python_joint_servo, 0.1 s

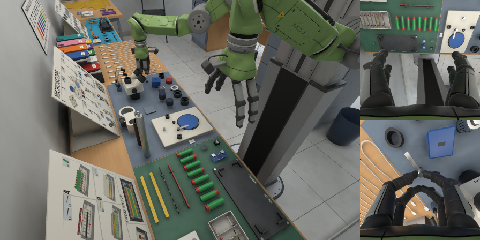R joints 43 15 23 49 147 105 43, 431 -529 68, 1 0 -100, 49 87 0, 5, tips 19 -9 146, 18 12 146, -18 6 145, -18 -3 146. L joints -15 -50 93 75 105 165 -150, 370 120 298, 0 0 -100, 0 -100 0, 126, tips 18 74 147, 18 -74 147, -18 -74 147, -18 74 147. Torso joints 839. Base. Camera 649 419 614, -30 -65 -70, -91 42 0
right.servo_j([0.758, 0.261, 0.404, 0.861, 2.564, 1.836, 0.751])
right.gripper.move(0.005)
right.move_thumb(0.019, -0.009, 0.146)
right.move_index(0.018, 0.012, 0.146)
right.move_middle(-0.018, 0.006, 0.145)
right.move_ring(-0.018, -0.003, 0.146)
left.servo_j([-0.262, -0.878, 1.629, 1.314, 1.832, 2.874, -2.619])
left.gripper.move(0.126)
left.move_thumb(0.018, 0.074, 0.147)
left.move_index(0.018, -0.074, 0.147)
left.move_middle(-0.018, -0.074, 0.147)
left.move_ring(-0.018, 0.074, 0.147)
torso.move(0.839)
base.move(0.000, 0.000, 0.000)

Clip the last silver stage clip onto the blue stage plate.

right.servo_j([0.735, 0.046, 0.571, 1.041, 2.463, 2.035, 0.674])
right.gripper.move(0.000)
right.move_thumb(0.019, 0.017, 0.129)
right.move_index(0.018, -0.026, 0.121)
right.move_middle(-0.018, -0.029, 0.119)
right.move_ring(-0.018, 0.033, 0.118)
left.servo_j([-0.262, -0.878, 1.628, 1.315, 1.832, 2.874, -2.619])
